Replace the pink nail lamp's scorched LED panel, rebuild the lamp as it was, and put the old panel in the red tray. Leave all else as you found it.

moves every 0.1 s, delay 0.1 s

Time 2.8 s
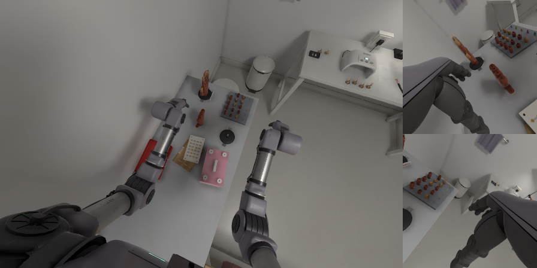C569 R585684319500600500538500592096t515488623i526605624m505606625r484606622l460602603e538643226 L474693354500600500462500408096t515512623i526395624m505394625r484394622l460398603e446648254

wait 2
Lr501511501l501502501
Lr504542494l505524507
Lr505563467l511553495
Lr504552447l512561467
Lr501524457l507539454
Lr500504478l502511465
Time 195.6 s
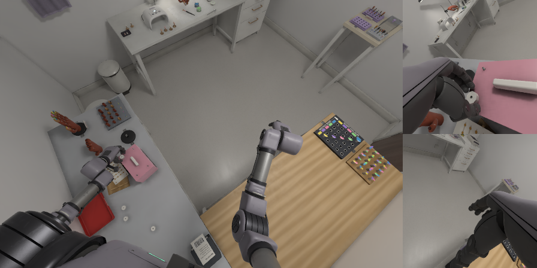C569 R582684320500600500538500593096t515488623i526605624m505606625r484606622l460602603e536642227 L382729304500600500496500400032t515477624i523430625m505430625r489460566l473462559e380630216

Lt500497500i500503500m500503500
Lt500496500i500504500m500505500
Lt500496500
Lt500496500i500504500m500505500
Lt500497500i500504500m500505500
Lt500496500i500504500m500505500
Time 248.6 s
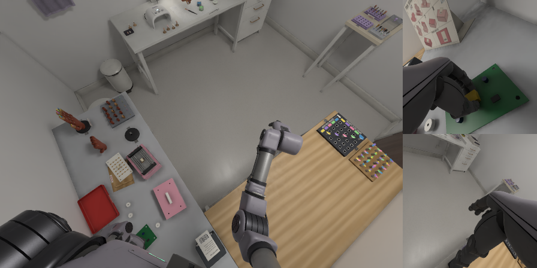C569 R585685321500600500537500593096t515488623i526605624m505606625r484606622l460602603e538644227 L416759189500600499429500571017t515471624i522439626m505438625r488458556l472460551e407634185

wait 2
Lt502489497i499507498m500504498
Lt501496499i500502499m500501499
Lt500501500i500499500m500499500
hold
L500500500t500501500i500499500m500499500
Li500499500m500499500
Lt500503500i500497500m500497500
Lt500506500i501492500m500494500r500501503l500501502
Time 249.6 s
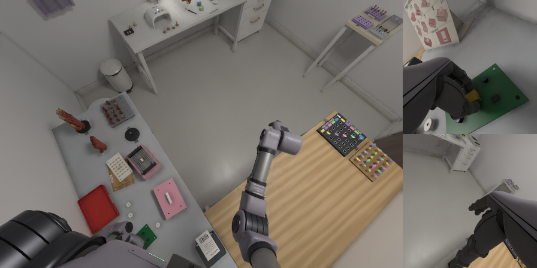C569 R585685321500600500537500593096t515488623i526605624m505606625r484606622l460602603e538644227 L415759189500600499429500571021t515473625i522437626m505436625r488458556l472460551e407634185

Lt500507500i501492500m500493500r500501505l500501504
Lt500503500m500494500r500501505l500501505
Lm500497500r500501506l500501505
Lt500498500i500501500m500499500r500501505l500501504
L500494501t500502500i500497500m500497500r500501504l500501504
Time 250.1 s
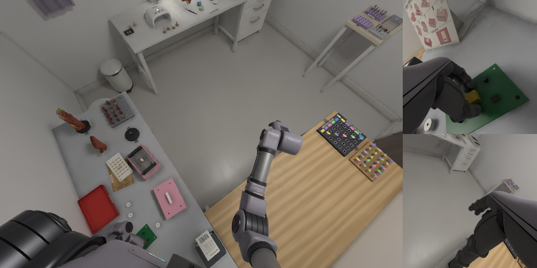C569 R585685321500600500537500593096t515488623i526605624m505606625r484606622l460602603e538644227 L415759189500600499429500571035t515479625i523428626m505428625r489459562l473461556e407634185

L500484503500499500500t500506500i501494500m500494500
L499479513500495500500t500510500i501490500m500491500
L498479527500489500500t500511500i501489500m500490500
L498480543501483500500t500512500i501489500m500489500
L497481552501479500500t500512500i501489500m500489500
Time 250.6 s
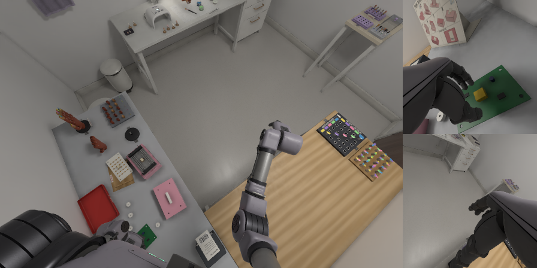C569 R585685321500600500537500593096t515488623i526605624m505606625r484606622l460602603e538643227 L415751195499600499424500565053t515487625i524419626m505419625r489460566l473462560e401629183

L497481557500477500500t500512500i501489500m500489500
L497481559500477499500t500511500i501489500m500489500
L498481559501477499500t500509500i501491500m500491500
L497481558501477500500m500494500
L497481558500477500500
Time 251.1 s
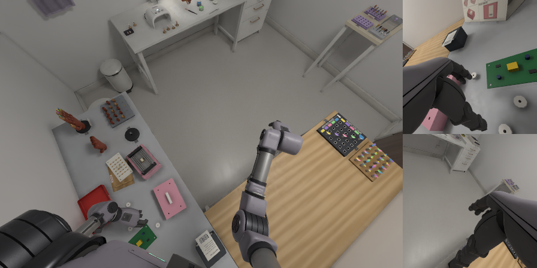C569 R585685321500600500537500593096t515488623i526605624m505606625r484606622l460602603e538644227 L413741224499600499404500529088t515505625i525401626m505402625r489460566l473462560e385624193

L497481558500477499500
L498481559501476500500
L497481558501477500500
L498483558501477500500
L497485560501476500500
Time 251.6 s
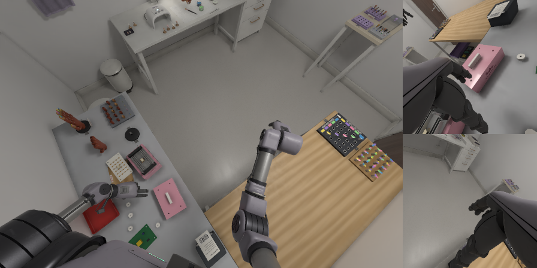C569 R585685320500600500537500593096t515488623i526605624m505606625r484606622l460602603e538644227 L412730255500600499401500487092t515507625i525399626m505400625r489460566l473462560e373619206

L498490559501476500500
L497496560501476500500
L497500559501477500500
L497500553501479500500
L498501542501483501500
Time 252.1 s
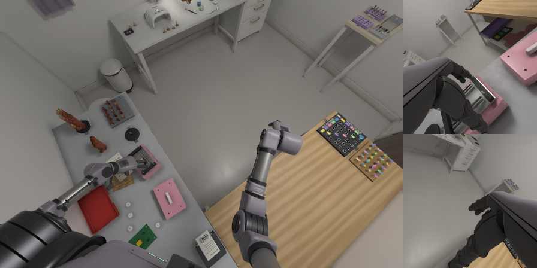C569 R585685321500600500537500593096t515488623i526605624m505606625r484606622l460602603e538644227 L410726288501600499416500446092t515507625i525399626m505400625r489460566l473462560e374624218

L499501531501487501500
L499501516500493501500
hold
hold
L500501499501500500500
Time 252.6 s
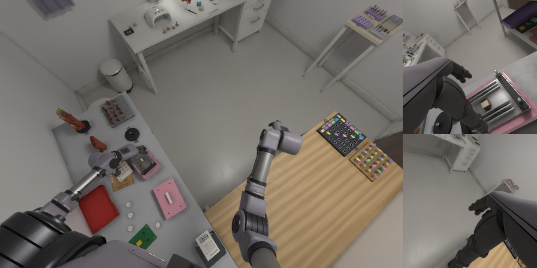C569 R584685321500600500537500593096t515488623i526605624m505606625r484606622l460602603e538644227 L410726302500600499428500430092t515507625i525399626m505400625r489460566l473462560e379629222

hold
L500500500
hold
L500506500
L500515500
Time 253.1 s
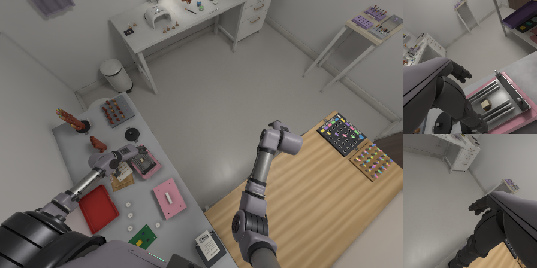C569 R585685321500600500537500593096t515488623i526605624m505606625r484606622l460602603e538644227 L410726301500600500428500430092t515507625i525399626m505400625r489460566l473462560e379629222

L501524500
L501530500
L500528500
L500522500
L500514500
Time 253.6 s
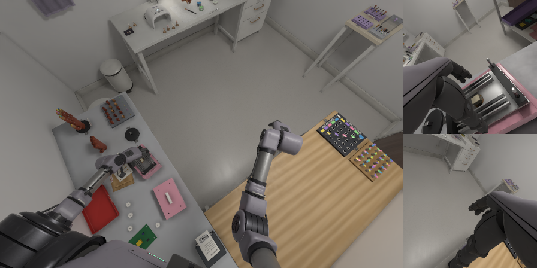C569 R585685321500600500537500593096t515488623i526605624m505606625r484606622l460602603e538644227 L410739301500600500428500430092t515507625i525399626m505400625r489460566l473462560e387637225

hold
hold
hold
Lt500501500i500499500
Lt500497500i500502500m500504500
Li500503500m500505500
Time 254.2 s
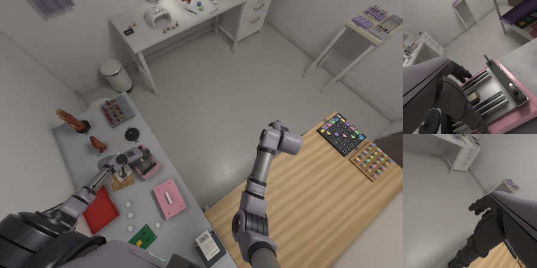C569 R585685321500600500537500593096t515488623i526605624m505606625r484606622l460602603e538644227 L410742302500600500428500430093t515507625i525399626m505400625r489460566l473462560e390638226

hold
Li500503499m500505500
Lm500505500
Lt500502500i500503500m500505500
Lt500506499i500505500m500505500
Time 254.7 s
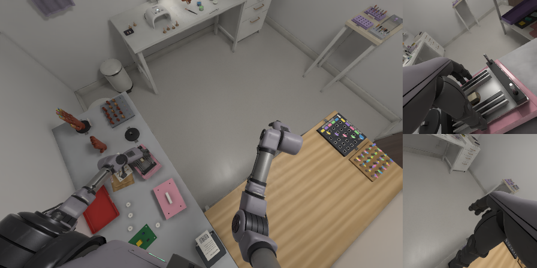C569 R585685321500600500537500593096t515488623i526605624m505606625r484606622l460602603e538644227 L410741302500600500428500430082t515503625i525405625m505408625r489460566l473462560e390638226

Li499505500m500500499
Li500504500m500499500
Li500505500
Lt500499500i500501500m500501500
Lt500492502i500504500m500505500r500500499l500500499
Lt500482503i499508500m500510499r500500497l500500497
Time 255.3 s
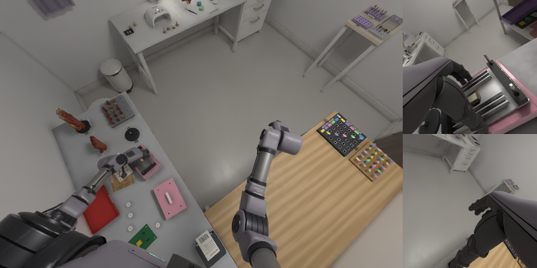C569 R585685321500600500537500593096t515488623i526605624m505606625r484606622l460602603e538644227 L410741302500600500428500430084t515508624i524410625m505408625r489460566l473462560e390638226

Lt501473503i499513500m500513499
Lr500500497
Lt501476501i499514500m500513499r500500497l500500498
Lm500513498l500500498
Lr500500497l500500498
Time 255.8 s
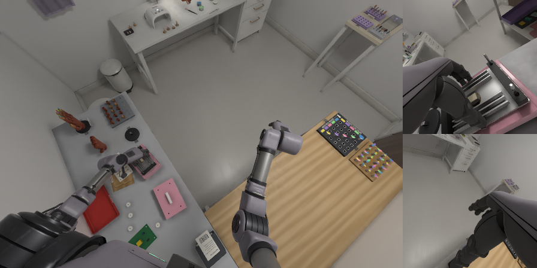C569 R585685321500600500537500593096t515488623i526605624m505606625r484606622l460602603e538644227 L410741302500600500428500430074t515500626i524412625m505412625r489460562l473462556e390638226

L499500500r500499497l500500498
hold
L499495500r500499498l500499498
L499488500
L499481500
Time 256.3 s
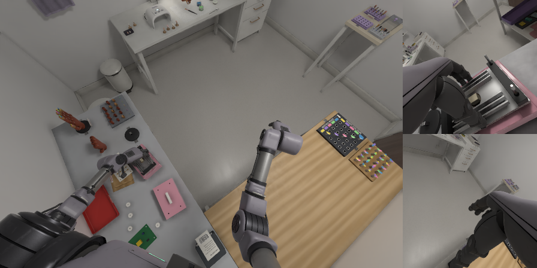C569 R585685321500600500537500593096t515488623i526605624m505606625r484606622l460602603e538644227 L410740302500600500428500430073t515500626i524412626m505412625r488459557l473462553e389638226

L499476499r500499499l500499498
L499474499
L499475499
L500477500
L500481500
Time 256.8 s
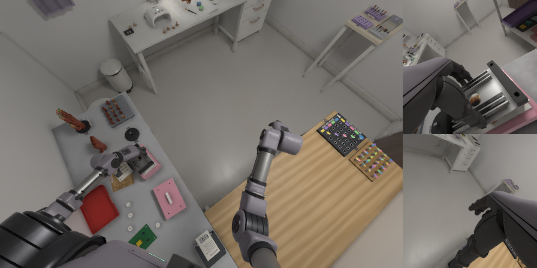C569 R585685321500600500537500593096t515488623i526605624m505606625r484606622l460602603e538644227 L410728302500600500428500430073t515500626i524412626m505412625r488458556l472460551e381632222

L500488500
hold
L501498500
hold
hold
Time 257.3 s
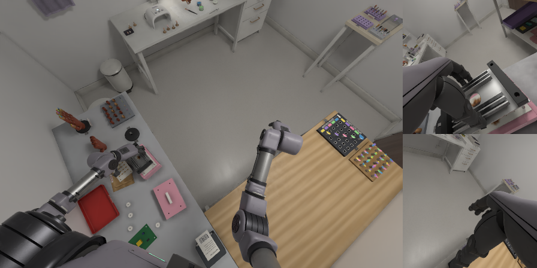C569 R585685321500600500537500593096t515488623i526605624m505606625r484606622l460602603e538644227 L410724301500600500428500430073t515501626i524412626m505412625r488458556l472460551e378628221

L500500496
L501500489500502500500
L502500478500504500500
L503500469500506500500
L505501460500507500500
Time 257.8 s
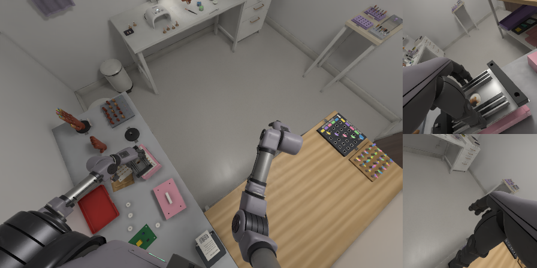C569 R585685321500600500537500593096t515488623i526605624m505606625r484606622l460602603e538644227 L411724295500600501426500433073t515501626i524412626m505412625r488458556l472460551e376626218

L506501455500508500500
L506501451499509500500
L505500450499509500500
L506500450500509499500
L506501449500509499500
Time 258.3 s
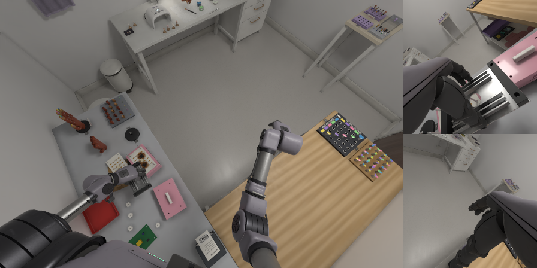C569 R585685321500600500537500593096t515488623i526605624m505606625r484606622l460602603e538644227 L414724270500600500416500446073t515501626i524412626m505412625r488458556l472460551e374619206

L506501454500508500500
L505502457500508500500
L504509466499507500500
L503518476499505500500
L503529481500503500500
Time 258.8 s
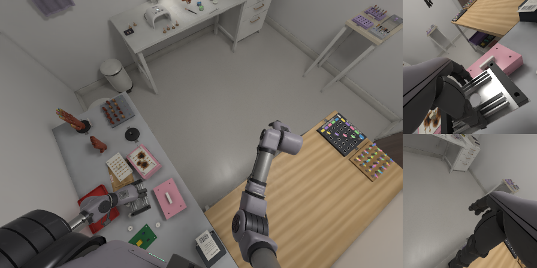C569 R584685321500600500537500593096t515488623i526605624m505606625r484606622l460602603e538643227 L416727248500600501409500458073t515501626i524412626m505412625r488458556l472460551e376614193

L502539483500503500500
L502543486
L501543490499502500500
L500539493499502500500
L500531497
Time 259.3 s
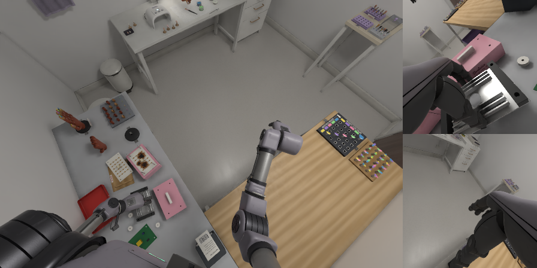C569 R585685321500600500537500593096t515488623i526605624m505606625r484606622l460602603e538644227 L418749240500600500407500462073t515501626i524412626m505412625r488458556l472460551e388628194

L499524499
L499516500
L499509500
Lt502477501r500499499l500499500
hold
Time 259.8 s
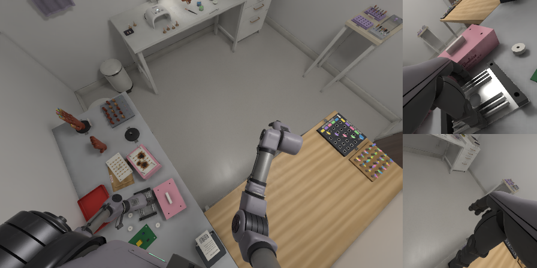C569 R585685321500600500537500593096t515488623i526605624m505606625r484606622l460602603e538644227 L418759239500600500407500463073t515501626i524412626m505412625r488458556l472460551e395636201

hold
L500501500t502485501i499508500m500508499
Lt500496501i500502500m500502500
Lt500501500i500499500m500499500
hold
Li500499500m500499500
Lt499500500i500499500m500499500
Lt500503499i500496500m500496500
L500499500t500503499i500495500m500495500
L500494500i500497500m500496500r500501501l500501500
L499489500t500504499i500495500m500495500r500502505l500502504
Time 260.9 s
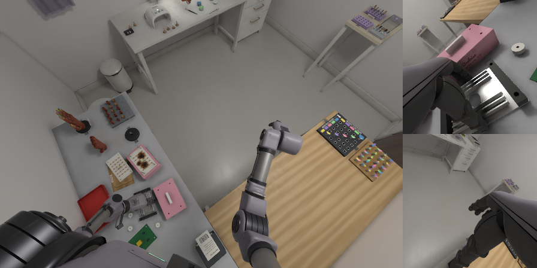C569 R585685321500600500537500593096t515488623i526605624m505606625r484606622l460602603e538644227 L418759239500600500407500463083t514505625i525407626m505407625r488457555l472460551e395636201

L499486500i501494500m500494500r500503506l501503505
L500487500r500502508l501502506
L500492500m500497500l500501505
L500497500t501499500r500500504
hold
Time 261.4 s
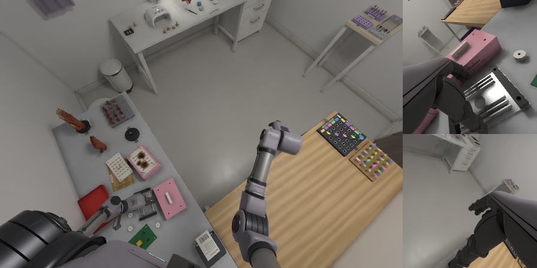C569 R585685321500600500537500593096t515488623i526605624m505606625r484606622l460602603e538644227 L417753239500600500407500463094t514509624i525400626m505400625r489460564l473463557e392632197

Lt500498500l500500501
L500498500t500497500i500501500m500502500r500500501
L500490500t500494500i500505500m500506500
L500479503t500492500i499508500m500509500
L498468512500498500500t500490500i499510500m500510500
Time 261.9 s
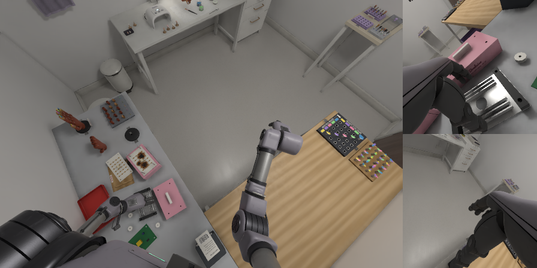C569 R585685321500600500537500593096t515488623i526605624m505606625r484606622l460602603e538644227 L418750239500600500407500463085t515503624i525404626m505404625r489460566l473463559e390631196

L497461524501495500500t500489500i499510500m500511500
L495461539501493500500t500489500i499510500m500511500
L494467550500491500500t500489500i499511500m500511500
L494471558500490500500t500488500i499511500m500511500
L494476558500489500500t500489500i499511500m500511500
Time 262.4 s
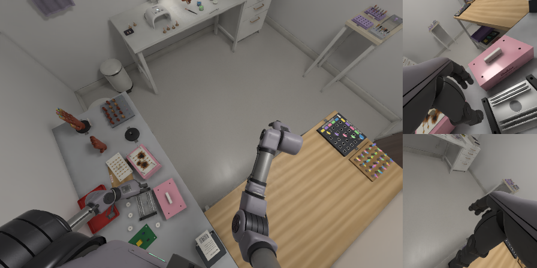C569 R585685321500600500537500593096t515488623i526605624m505606625r484606622l460602603e538644227 L415731258500600500412500452052t515487624i523420626m505421625r489460566l473463559e379621197

L493486560500488500500t500490500i499506500m500505500
L492495561501488500500t500496500i499506500m500505500
L493499560501489500500t500498500i500504500m500504500
L493500556500490500500t500501500i500502500m500501500
L494500545500492500500t500493499i500505499m500503499r500500499
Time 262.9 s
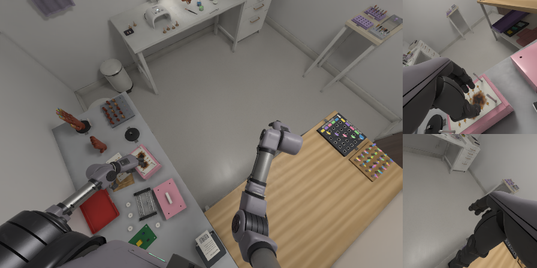C569 R585685321500600500537500593096t515488623i526605624m505606625r484606622l460602603e538644227 L411726290500600500424500435031t515477624i522431626m505431625r489460566l473463559e376625214

L496500529501495500500t499500500i500501500m500501500r500500499
L498500513501497501500t500498500i500502500m500501500r500500499
L500500505t501490498i500505499m500506499r500500499l500499499
L500500500500500500500t500500501i500499500m500500501r500500501l500500501
Lt500502501m500499501
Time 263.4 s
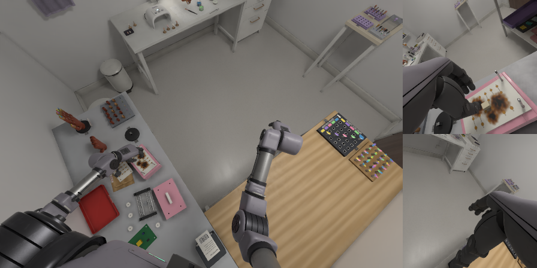C569 R585685321500600500537500593096t515488623i526605624m505606625r484606622l460602603e538644227 L410726301500600500429500430020t515470623i522435625m505435625r489460565l473462559e379629221

Lm500497501l500500501
L500502500t500502500
L500510500
L500519500
L500528500
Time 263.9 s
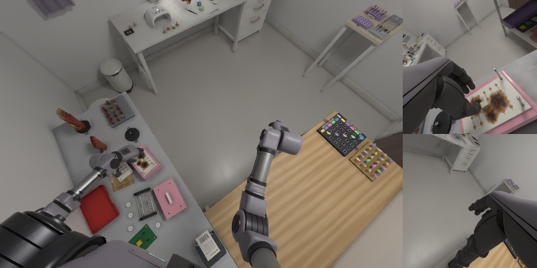C569 R584685321500600500537500593096t515488623i526605624m505606625r484606622l460602603e538644227 L409729301500600500428500430028t515475624i522432625m505432626r489460566l473462560e380630222

L500531500
L500528500
L500522500
L500512500
hold
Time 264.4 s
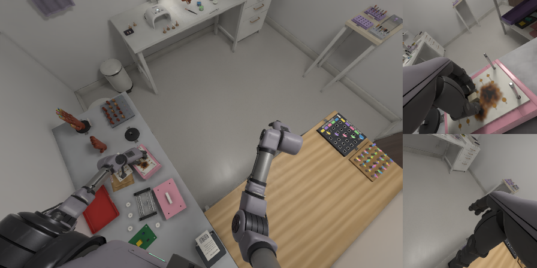C569 R585685321500600500537500593096t515488623i526605624m505606625r484606622l460602603e538644227 L409742301500600500428500430028t515475624i522432625m505432626r489460566l473462560e390638227

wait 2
Lt500498500i500502500m500502500
Lt500495500i499505500m500506500
Lt500495500i499506500
Lt500495500i499506500m500506500
Lt500495500i499506500m500506500
